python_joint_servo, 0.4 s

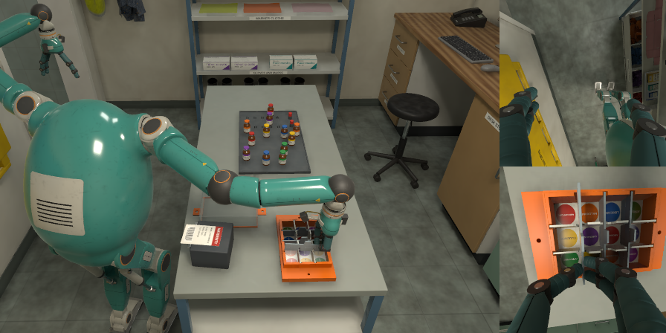R joints -49 59 78 51 86 -102 -93, -103 -783 912, 6 10 -99, 97 25 9, 0, tips 0 -7 145, 12 8 146, -12 8 146. L joints 159 102 -105 111 -60 107 -48, 376 355 1126, 0 0 -100, 0 -100 0, 126, tips 0 75 145, 12 -74 147, -12 -74 147. Torso joints 415. Base. Camera -884 -760 1772, 77 19 -61, 24 -97 0
right.servo_j([-0.858, 1.021, 1.363, 0.882, 1.498, -1.784, -1.623])
right.gripper.move(0.000)
right.move_thumb(0.000, -0.007, 0.145)
right.move_index(0.012, 0.008, 0.146)
right.move_middle(-0.012, 0.008, 0.146)
left.servo_j([2.767, 1.784, -1.841, 1.944, -1.050, 1.874, -0.845])
left.gripper.move(0.126)
left.move_thumb(0.000, 0.075, 0.145)
left.move_index(0.012, -0.074, 0.147)
left.move_middle(-0.012, -0.074, 0.147)
torso.move(0.415)
base.move(0.000, 0.000, 0.000)

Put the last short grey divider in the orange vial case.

right.servo_j([-0.856, 0.951, 1.375, 0.997, 1.486, -1.736, -1.587])
right.move_thumb(0.000, 0.004, 0.140)
right.move_index(0.012, -0.001, 0.142)
right.move_middle(-0.012, -0.001, 0.142)
